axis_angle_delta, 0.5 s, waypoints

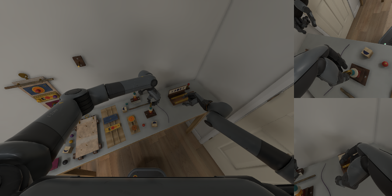R 549 -261 199, 26 68 -68, 95 -29 7, 21, tips 16 20 123, 26 72 125, 6 44 75, -13 40 66. L 567 -33 151, 7 27 -96, 22 93 28, 10, tips 17 -33 124, 25 -61 125, 6 -59 124, -13 -42 58. Base. Head 0 50. Camera 128 0 729, 64 0 -77, 0 -100 0

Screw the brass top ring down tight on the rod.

right position: 0.0 0.0 0.0; gripper: 2.1; thumb: 0.0 0.0 0.0; index: 0.0 0.0 0.0; middle: 0.0 0.0 0.0; ring: 0.0 0.0 0.0
left position: 0.0 0.3 0.9; rotation: 0.00 0.02 1.00 58.7; gripper: 2.0; thumb: 0.0 0.6 -0.1; index: 0.1 -0.4 0.0; middle: 0.0 -0.6 0.1; ring: 0.0 0.2 0.8
base: 0.0 0.0 0.0
head: 0.1 -0.2
